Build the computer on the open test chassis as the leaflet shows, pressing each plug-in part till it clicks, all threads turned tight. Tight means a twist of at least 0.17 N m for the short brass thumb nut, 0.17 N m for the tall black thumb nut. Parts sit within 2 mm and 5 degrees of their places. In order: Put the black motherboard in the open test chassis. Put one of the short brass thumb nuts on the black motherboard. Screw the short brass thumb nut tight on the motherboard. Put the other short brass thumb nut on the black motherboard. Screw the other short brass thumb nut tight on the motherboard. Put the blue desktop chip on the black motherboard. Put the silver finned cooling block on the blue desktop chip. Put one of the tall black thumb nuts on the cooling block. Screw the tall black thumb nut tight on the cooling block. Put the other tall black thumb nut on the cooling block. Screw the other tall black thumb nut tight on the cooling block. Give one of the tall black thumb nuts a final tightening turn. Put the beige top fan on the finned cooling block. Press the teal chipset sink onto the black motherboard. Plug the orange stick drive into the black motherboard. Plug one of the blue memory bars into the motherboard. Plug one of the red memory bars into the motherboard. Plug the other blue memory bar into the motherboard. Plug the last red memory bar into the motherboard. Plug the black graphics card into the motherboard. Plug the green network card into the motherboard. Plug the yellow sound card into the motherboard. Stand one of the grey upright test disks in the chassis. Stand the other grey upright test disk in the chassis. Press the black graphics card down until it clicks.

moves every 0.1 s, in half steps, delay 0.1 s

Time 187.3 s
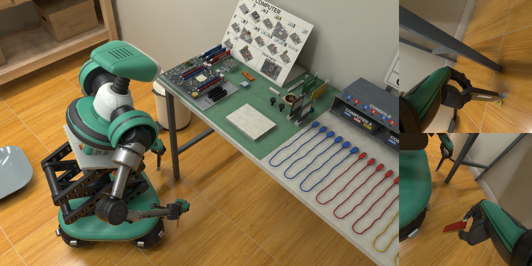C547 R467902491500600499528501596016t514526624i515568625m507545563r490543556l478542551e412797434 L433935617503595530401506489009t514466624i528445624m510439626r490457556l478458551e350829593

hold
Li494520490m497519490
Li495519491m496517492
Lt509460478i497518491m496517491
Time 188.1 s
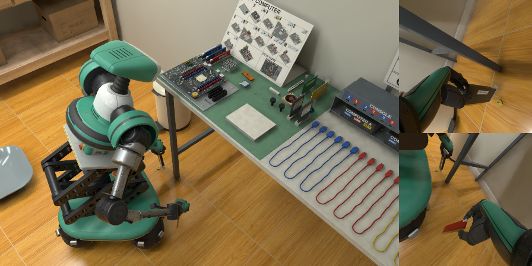C547 R467902491500600499528501596016t514526624i515568625m507545563r490543556l478542551e412797434 L433936617503595530401506489008t522464624i522438626m507443625r490457556l478458551e350829593

L509508512502496499500t496474488i498520492m499508496e516506503
L512512515502494499500t495475489i497519492e523508498
L512516515501494497500t496476490i497518493e526510490
L511518513i498516494e528512489
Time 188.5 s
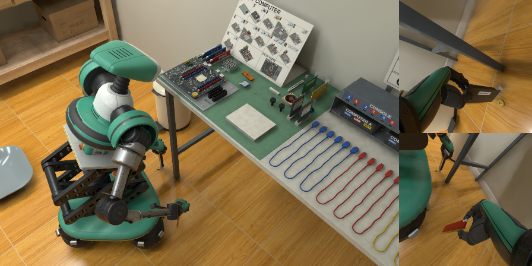C547 R467902491500600499528501596016t515526624i515568625m507545563r490543556l478542551e412797434 L435938620502595531401507486010t518465624i522439625m507441626r490457556l478458551e355831592

L505520509500498500500t499476491i499514495e525510493
L504520505500498500500e525508499
L500522500t500476490m499509495e521506509
L501518497
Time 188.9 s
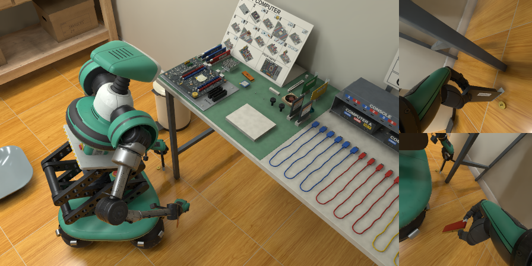C547 R467902491500600499528501596016t515526624i515568625m507545563r490543556l478542551e412797434 L436942622502595531402507484010t516466625i522440625m507441626r490457556l478458551e360832592

Rt501518494i503481494 L500514500
L498510501t500477491i499512496m499510496
L498506501
hold
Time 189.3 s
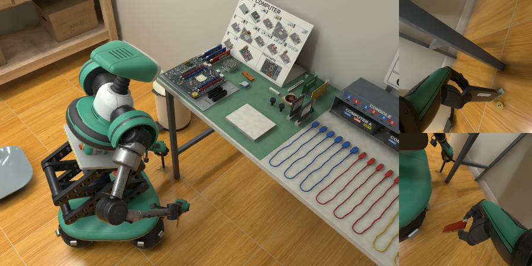C547 R467902491500600499528501596016t515526624i515568625m507545563r490543556l478542551e412797434 L436945621502595531402507484010t515465624i523440625m507440626r490457556l478458551e361833595

hold
Lm499511495
hold
hold
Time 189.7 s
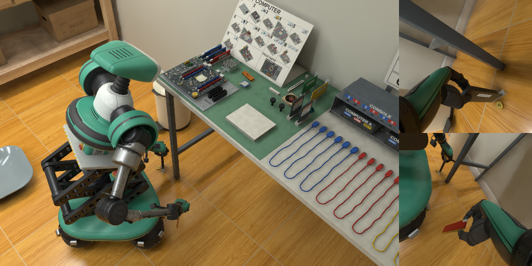C547 R467902491500600499528501596016t515526624i515568625m507545563r490543556l478542551e412797434 L436945621502595531402507484010t514465624i523440625m507439626r490457556l478458551e362833595

hold
L499498498502502499500
L497498497504506499500
L497500497506512498500
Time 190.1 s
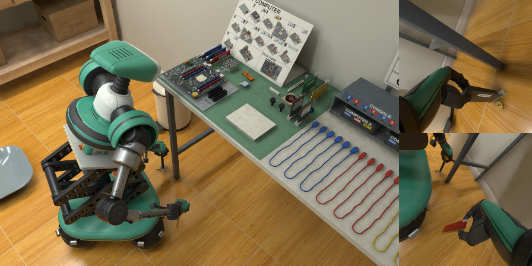C547 R467902491500600499528501596016t515526624i515568625m507545563r490543556l478542551e412797434 L436945621504594533401508487010t514465624i523440625m506439626r490457556l478458551e361833596

L495500498506514498500
L496500495506514498500
L495498493506512498500
L497500497505510496500
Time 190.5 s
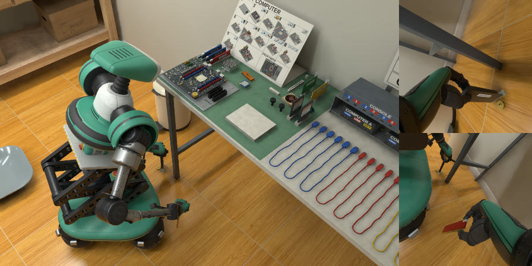C547 R467902491500600499528501596016t515526624i515568625m507545563r490543556l478542551e412797434 L435945620508593536401510496010t514465624i523441625m506439626r490457556l478458551e360832601

L497502499
L500504500500502500500
L499506498
L502506499
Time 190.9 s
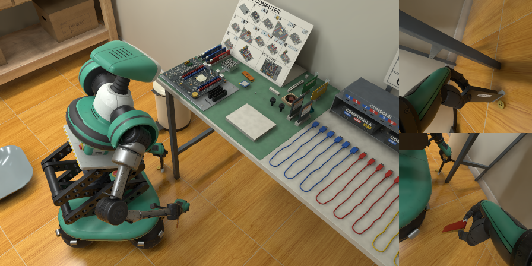C547 R467902491500600499528501596016t515526624i515568625m507545563r490543556l478542551e412797434 L435946620509593536401511499010t514465624i523441625m506439626r490457556l478458551e361832603

Rt500519495 L501506502
L500506500
L499506498
L500506500
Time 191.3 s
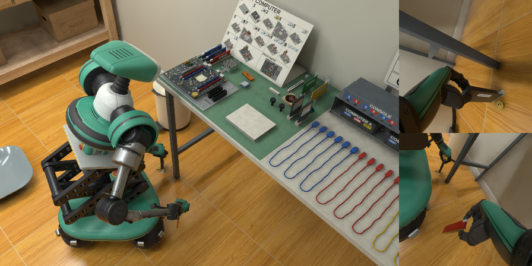C547 R467902491500600499528501596016t513526624i515568625m507545563r490543556l478542551e412797434 L435948620509593536401511498010t514465624i523441625m506439626r490457556l478458551e363832604

L500498500
hold
hold
Rt503519495
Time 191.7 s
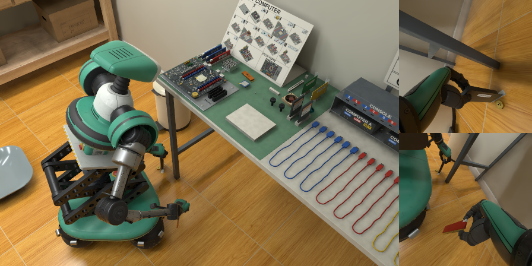C547 R467902491500600499528501596016t513526624i515568625m507545563r490543556l478542551e412797434 L435948620509593536401510498010t514465624i523441625m506439626r490457556l478458551e363832604

hold
hold
hold
L499500498
hold
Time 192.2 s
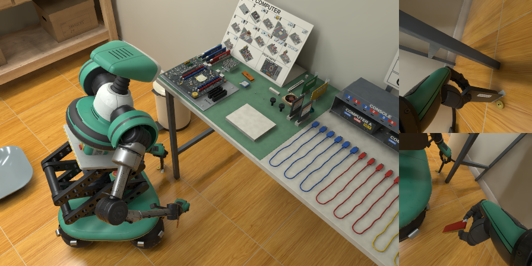C547 R467902491500600499528501596016t514526624i515568625m507545563r490543556l478542551e412797434 L435948620509593536401511498010t514465624i523441625m506439626r490457556l478458551e363832604

hold
hold
L500500500
hold
hold
Lt501478492m499512495
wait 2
L500502500t500488496i500506498m500506497
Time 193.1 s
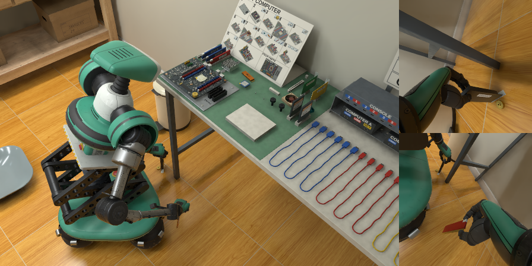C547 R467902491500600499528501596016t514526624i515568625m507545563r490543556l478542551e412797434 L435948620509593536401510498010t514466624i523441625m506440626r490457556l478458551e363832604

Rt504519495 Lt500499500i500499500m501500500
Lt500501500m500499500
Lt500501500i499498500m500498500
L500500500t500501500i500498500m500498500
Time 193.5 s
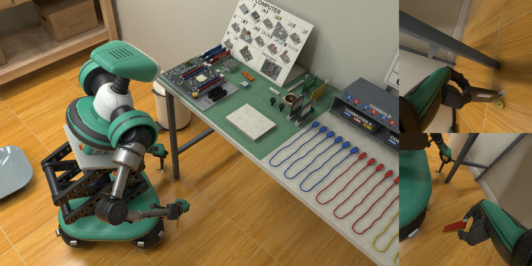C547 R467902491500600499528501596016t516526624i515568625m507545563r490543556l478542551e412797434 L435948620509593536401510498014t513468625i523440625m506438626r490457556l478458551e364832604

hold
Lt501503500i500496500m500497500
Li500498500
hold
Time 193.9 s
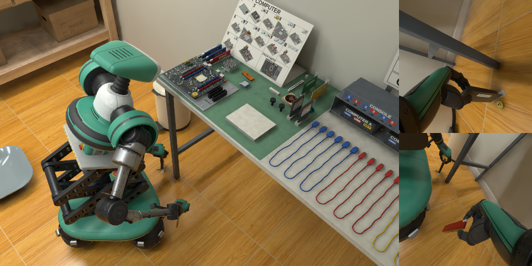C547 R467902491500600499528501596016t516526624i515568625m507545563r490543556l478542551e412797434 L435948620509593536401510498018t514469625i523436625m506435626r490457556l478458551e364832604

Rt501519495
Lt500504500i500497500m500497500r500501502l500501501
Li501497500r500500504l500502505
Lt501503500i501497500r500501504l500501504
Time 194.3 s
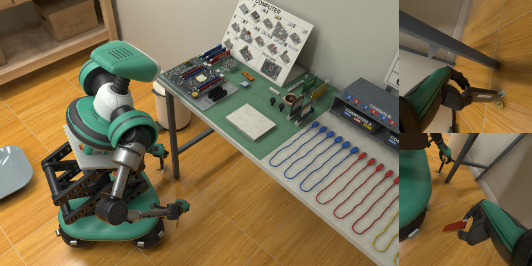C547 R467902491500600499528501596016t516526624i515568625m507545563r490543556l478542551e412797434 L435948620509593536401510499024t514473625i523434625m506433626r490458557l478459551e364832604

Lr500503504l501502504
Lt501503500i500496500m500497500r500502504l501501504
Lr500501505l501501504
hold
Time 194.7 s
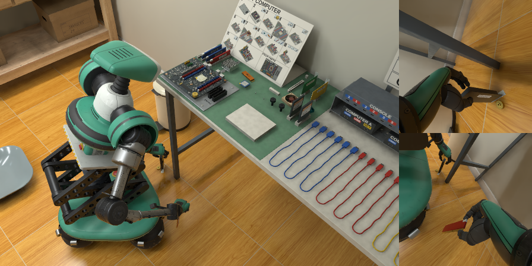C547 R467902491500600499528501596016t516526624i515568625m507545563r490543556l478542551e412797434 L435948620509593536401510499030t515476625i523431625m506430626r490460563l479461557e364832604

hold
Lr500500501l500500501
Rt500519495
hold
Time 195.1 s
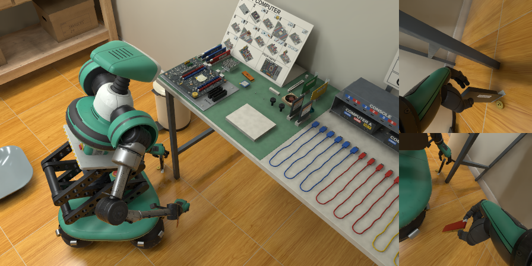C547 R467902491500600499528501596016t515526624i515568625m507545563r490543556l478542551e412797434 L435948620509593536401510498033t515477625i523429625m506429626r490460566l479461560e364832604

hold
L500496500
L500492500
L500490500
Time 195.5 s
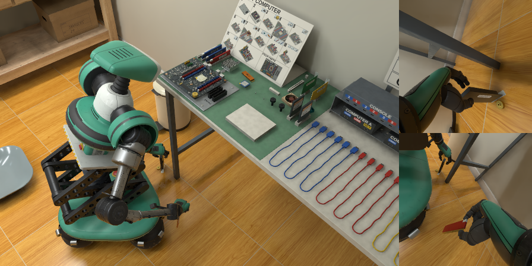C547 R467902491500600499528501596016t514526624i515568625m507545563r490543556l478542551e412797434 L435947620509593536401510499033t515477625i523429625m506429626r490460566l479461560e363832603

L498486501
L499482498
L500480500
L500478500
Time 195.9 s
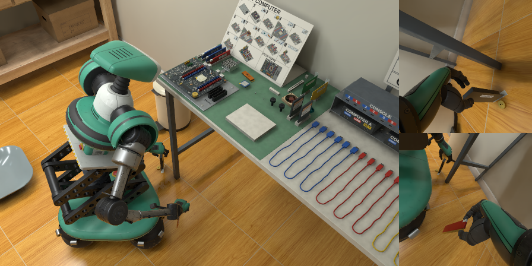C547 R467902491500600499528501596016t514526624i515568625m507545563r490543556l478542551e412797434 L435943620509593536401510499033t515477625i523429625m506429626r490460566l479461560e359831602

L500474500
L497462499
L494446500e454486451
L480432503502500499500e436474471
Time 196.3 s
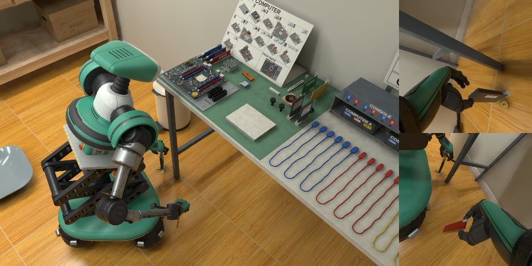C547 R467902491500600499528501596016t514526624i515568625m507545563r490543556l478542551e412797434 L435936620509593536401511498033t515477625i523429625m506429626r490460566l479461560e351830595

L465424505
L443426502
L427430500
L418434499
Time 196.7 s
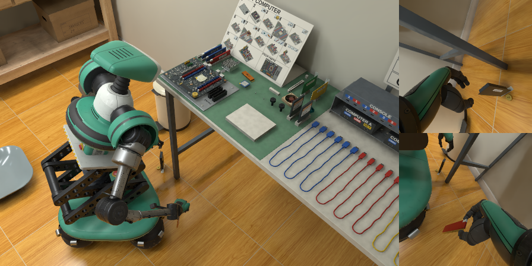C547 R467902491500600499528501596016t514526624i515568625m507545563r490543556l478542551e412797434 L424921620510593536401511498033t515477625i523429625m506429626r490460566l479461560e335820598

Rt503519495 L419438501
L429446499
L442456500
L460470500
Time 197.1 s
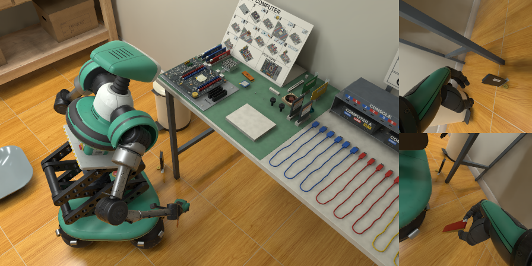C547 R467902491500600499528501596016t515526624i515568625m507545563r490543556l478542551e412797434 L410910620510593536401511498033t515477625i523429625m506429626r490460566l479461560e322807596

L472482500
L487492500e492488501
L496498500e497496510
Le500500506
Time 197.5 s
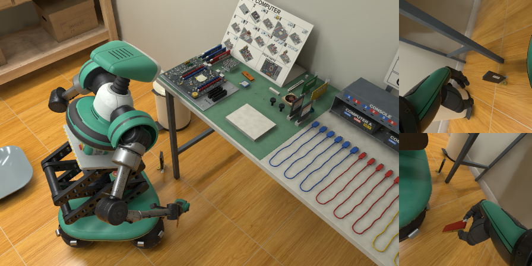C547 R467902491500600499528501596016t515526624i515568625m507545563r490543556l478542551e412797434 L406907620510593536401511499033t515477625i523429625m506429626r490460566l479461560e319804596

hold
hold
hold
hold
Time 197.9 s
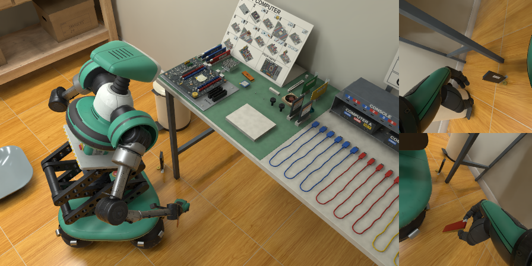C547 R467902491500600499528501596016t515526624i515568625m507545563r490543556l478542551e412797434 L406907620509593536401511498033t515477625i523429625m506429626r490460566l479461560e319804596

B500503501
B501510504
B502521508
B502532513
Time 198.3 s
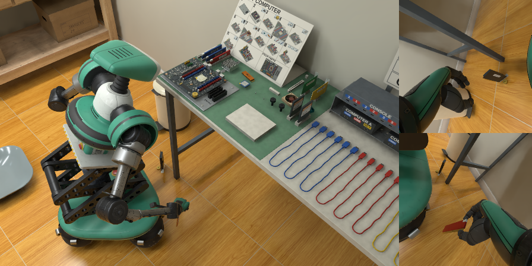C547 R465902498500600500526500596016t515526624i515568625m507545563r490543556l478542551e411797438 L402907626509593537401511497033t515477625i523429625m506429626r490460566l479461560e317804599

B503543517
B503552521
B504559524
B504564526
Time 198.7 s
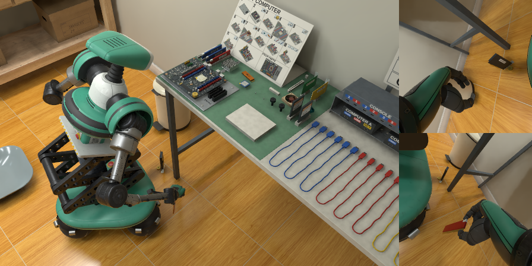C547 R458902520500600499521501598016t515526624i515568625m507545563r490543556l478542551e407797459 L389907644507593537401511491033t515477625i523429625m506429626r490460566l479461560e304804614

B504569528
B503571529
B504570529
B504568527
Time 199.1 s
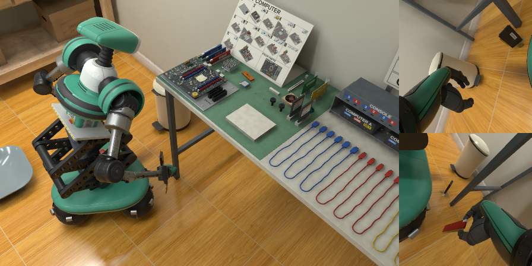C547 R446902552500600499513501599016t515526624i515568625m507545563r490543556l478542551e400797487 L366907671504593537402511484033t515477625i523429625m506429626r490460566l479461560e284804634

B504564525
B503557523
B503549520
B503540516
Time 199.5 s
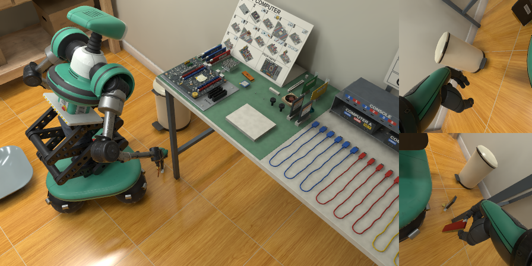C547 R432902581500600499506501600016t515526624i515568625m507545563r490543556l478542551e392797510 L344907693501593537403511477033t515477625i523429625m506429626r490460566l479461560e267804649

B503529512
B501518508
hold
hold
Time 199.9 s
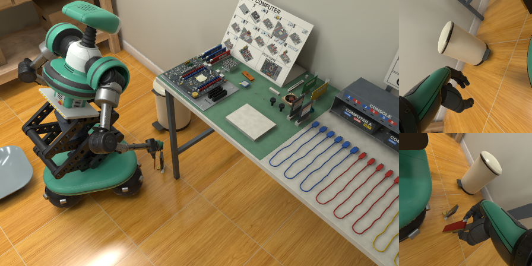C547 R428902588500600499504501600016t515526624i515568625m507545563r490543556l478542551e389797519 L338908698501593537404511475033t515477625i523429625m506429626r490460566l479461560e260804654

hold
hold
hold
hold
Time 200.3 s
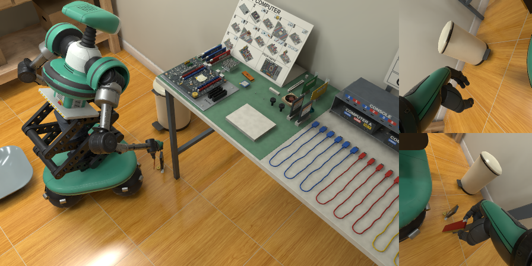C547 R428902588500600499504501600016t515526624i515568625m507545563r490543556l478542551e389797519 L339907698501593538404511475033t515477625i523429625m506429626r490460566l479461560e260804654

R497506508t501519494i503482495
R493516515
R487528528
R484538538
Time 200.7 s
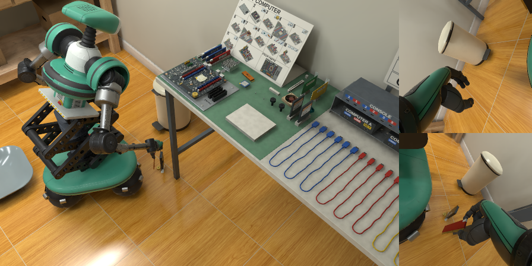C547 R427905591500600499504501600016t514526624i516568625m507545563r490543556l478542551e389800520 L339907698501593538404511475033t515477625i523429625m506429626r490460566l479461560e260804654

R481546546502500499500
R480550548
R479550551501500497500
R477548552
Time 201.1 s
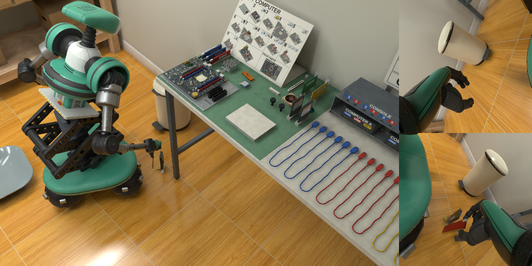C547 R422917602501600500504500600016t514526624i516568625m507545563r490543556l478542551e388810528 L339907698500593538404511475033t515477625i523429625m506429626r490460566l479461560e260804654

R476548550
R478550549502500499500e490542548
R480550548e491540550
R482548548e497538548
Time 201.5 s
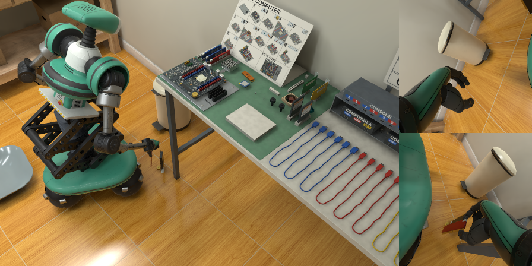C547 R418927612501600501504499600016t514526624i516568625m507545563r490543556l478542551e386819538 L339907698501593538404511475033t515477625i523429625m506429626r490460566l479461560e260804654

R488546543t503518495e504534545
R494546536501498497500e508530544
R501542530
R505542524
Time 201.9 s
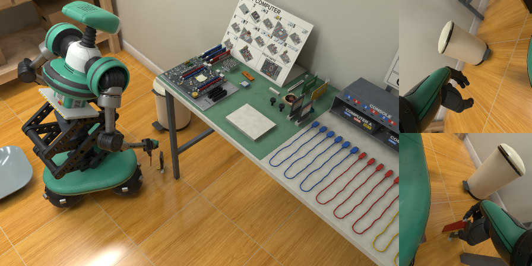C547 R417937620502600502503498600016t515526624i516568625m507545563r490543556l478542551e388826547 L339907698501593538404511475033t515477625i523429625m506429626r490460566l479461560e260804654

R510540520
R510536515
R511528511
R509522507
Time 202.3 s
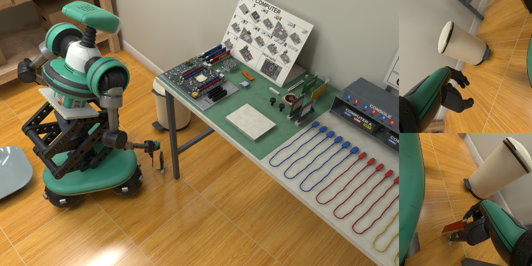C547 R419943623502600502503498600016t515526624i516568625m507545563r490543556l478542551e392830555 L339907698500593538404511475033t515477625i523429625m506429626r490460566l479461560e260804654

R506512504
hold
hold
hold
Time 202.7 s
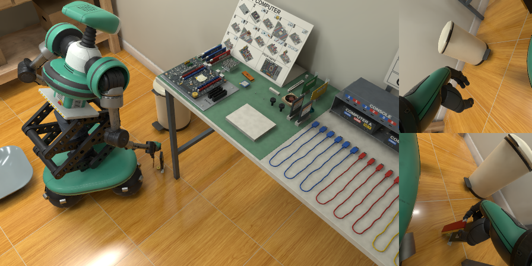C547 R420945623502600501503498600016t515526624i516568625m507545563r490543556l478542551e392830557 L339907698501593538404511475033t515477625i523429625m506429626r490460566l479461560e260804654

hold
R502500499501502502500
R506502498503504501500
R510504498503504501500
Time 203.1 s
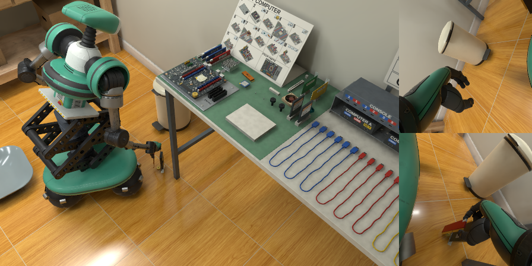C547 R420945623502600502504498600016t515526624i516568625m507545563r490543556l478542551e392831557 L339907698501593538404511475033t515477625i523429625m506429626r490460566l479461560e260804654

R512504498503504501500
R512502498503504501500
R509504496502504499500
R506508498
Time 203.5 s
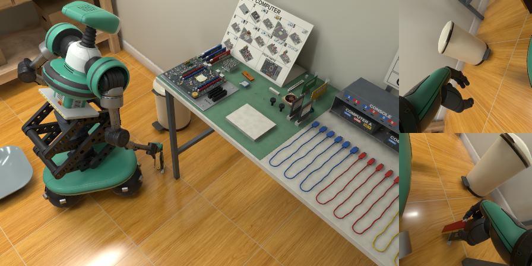C547 R423946623501600504507496600016t515526624i516568625m507545563r490543556l478542551e393831558 L339907698501593538404511475033t515477625i523429625m506429626r490460566l479461560e260804654

R500510500t503519495
R498510501
R500508500
R500498500
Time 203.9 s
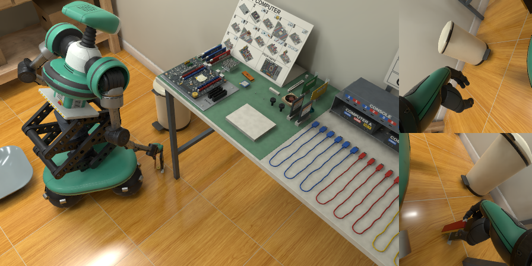C547 R423948623502600504507496600016t516526624i516568625m507545563r490543556l478542551e393832561 L339907698501593538404511475033t515477625i523429625m506429626r490460566l479461560e260804654

hold
hold
hold
hold
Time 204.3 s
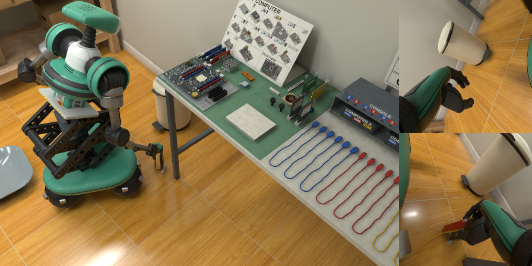C547 R423948622502600504507496600016t516526624i516568625m507545563r490543556l478542551e393832560 L339907698501593538404511475033t515477625i523429625m506429626r490460566l479461560e260804654

hold
hold
R503500501
R503504501
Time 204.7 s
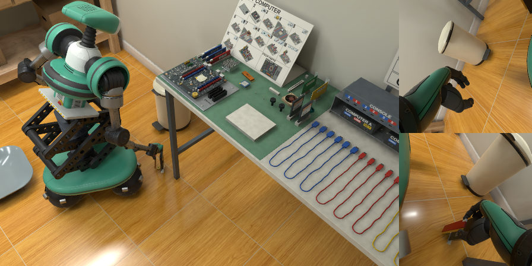C547 R423948623502600504507496600016t516526624i516568625m507545563r490543556l478542551e393832560 L339907698501593538404511475033t515477625i523429625m506429626r490460566l479461560e260804654

R503504501
R500504500
R499504498
R499506498
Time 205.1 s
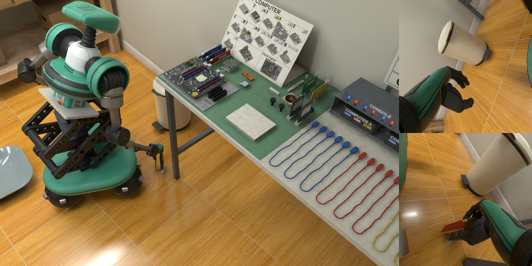C547 R423949623502600504507496600016t516526624i516568625m507545563r490543556l478542551e393832562 L339907698501593538404511475033t515477625i523429625m506429626r490460566l479461560e260804654

R500504500
R498504501
R500504500
R500504500
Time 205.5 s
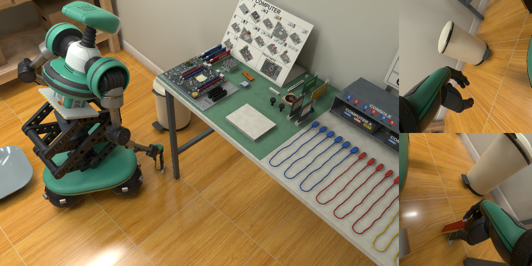C547 R423950623502600504507496600016t516526624i516568625m507545563r490543556l478542551e393833563 L339907698501593538404511475033t515477625i523429625m506429626r490460566l479461560e260804654

R502504499
R500504500
R500504500
R500504500
